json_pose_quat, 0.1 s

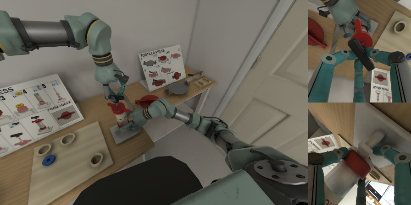R 502 -11 53, 32 72 -61, -92 8 -38, 61, tips 0 -33 146, 31 18 147, -37 28 148. L 505 0 260, -1 -1 -100, -91 42 0, 15, tips 0 21 146, 9 -9 144, -10 -8 143. Base. Camera 103 -30 574, 68 -25 -69, -35 -94 0
{"right": {"position": [0.502, -0.011, 0.053], "rotation": [0.416, -0.664, 0.606, 0.141], "gripper": 0.061, "thumb": [0.000, -0.033, 0.146], "index": [0.031, 0.018, 0.147], "middle": [-0.037, 0.028, 0.148]}, "left": {"position": [0.505, 0.000, 0.260], "rotation": [0.004, 0.540, -0.842, 0.001], "gripper": 0.015, "thumb": [0.000, 0.021, 0.146], "index": [0.009, -0.009, 0.144], "middle": [-0.010, -0.008, 0.143]}, "base": [0.000, 0.000, 0.000]}

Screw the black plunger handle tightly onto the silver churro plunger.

{"right": {"position": [0.502, -0.011, 0.052], "rotation": [0.416, -0.664, 0.605, 0.141], "gripper": 0.046, "thumb": [0.000, -0.018, 0.140], "middle": [-0.019, 0.011, 0.144]}, "left": {"position": [0.505, 0.001, 0.258], "rotation": [0.004, 0.541, -0.841, 0.000], "gripper": 0.018, "thumb": [0.000, 0.024, 0.146], "index": [0.012, -0.009, 0.144], "middle": [-0.012, -0.009, 0.143]}}
